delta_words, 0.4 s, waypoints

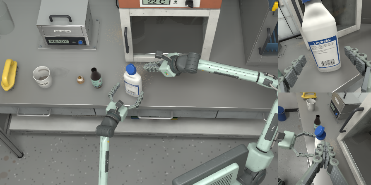R -9 1310 816, -65 67 36, 48 0 88, 0. L -93 1489 813, 41 17 90, 91 0 -41, 104. Camera 1565, -3 88 47, 100 4 0

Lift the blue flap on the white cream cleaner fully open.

R right 0 open 1 L right 14 down 6 away 29 tipaway 0
